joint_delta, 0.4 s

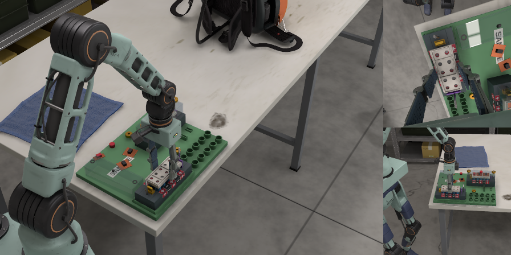R joints -27 26 -4 119 2 35 -1, 411 170 959, 0 0 -100, -39 92 0, 55. Torso joints 423. Base. Camera -101 -791 2066, 40 64 -66, 84 -54 0

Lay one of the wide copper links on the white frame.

R494475498496497530510472 B500500500
